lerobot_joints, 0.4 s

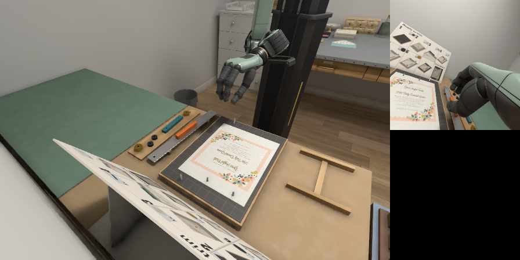R joints -61 -19 132 -52 -67 58, 412 268 154, 51 17 -85, 85 5 52, 29, tips 20 32 148, 31 80 150, 8 81 150, -13 49 80. Torso joints 666. Base. Camera 749 751 476, -31 -72 -62, -91 41 -4
{"j1.pos": -61.0, "j2.pos": -18.7, "j3.pos": 131.8, "j4.pos": -52.0, "j5.pos": -66.5, "j6.pos": 58.1, "grip.pos": 25, "thumb_x.pos": 19.5, "thumb_y.pos": 32.2, "thumb_z.pos": 148.5, "index_x.pos": 30.7, "index_y.pos": 79.9, "index_z.pos": 150.0, "middle_x.pos": 8.0, "middle_y.pos": 80.7, "middle_z.pos": 150.2, "ring_x.pos": -13.4, "ring_y.pos": 48.7, "ring_z.pos": 79.9, "t1.pos": 666.4, "forward.pos": 0.0, "left.pos": 0.0, "turn_left.pos": 0.0}

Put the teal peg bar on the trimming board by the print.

{"j1.pos": -51.8, "j2.pos": -10.4, "j3.pos": 129.0, "j4.pos": -47.9, "j5.pos": -79.3, "j6.pos": 58.1, "grip.pos": 26, "thumb_x.pos": 19.7, "thumb_y.pos": 32.4, "thumb_z.pos": 148.5, "index_x.pos": 30.7, "index_y.pos": 79.8, "index_z.pos": 150.1, "middle_x.pos": 8.0, "middle_y.pos": 80.8, "middle_z.pos": 150.2, "ring_x.pos": -13.5, "ring_y.pos": 49.1, "ring_z.pos": 79.4, "t1.pos": 666.4, "forward.pos": 0.0, "left.pos": 0.0, "turn_left.pos": 0.0}
